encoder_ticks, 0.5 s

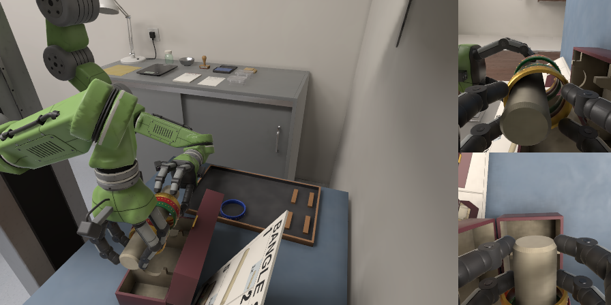R joints -3 -16 82 47 115 147 -68, 501 -193 139, 1 -8 -100, -99 -17 0, 32, tips 19 -24 145, 18 25 145, -18 25 146, -18 -24 146. L joints 1 -21 57 41 123 -99 -74, 477 -45 126, 16 -99 2, 0 -2 -100, 47, tips 18 31 147, 18 -31 147, -18 -31 147, -18 31 147. Torso joints 734. Base. Camera 770 -428 536, -30 79 -53, 94 35 -1
2010,1865,2983,2582,3360,3726,1276,32,19,-24,145,18,25,145,-18,25,146,-18,-24,146,2058,1806,2698,2512,3449,925,1211,47,18,31,147,18,-31,147,-18,-31,147,-18,31,147,734,0,0,2048

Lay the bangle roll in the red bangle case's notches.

2012,1865,2985,2581,3362,3728,1274,18,18,6,131,18,-17,123,-18,-17,123,-18,19,122,2019,1816,2689,2513,3435,977,1189,47,18,31,147,18,-31,147,-18,-31,147,-18,32,147,734,0,0,2048
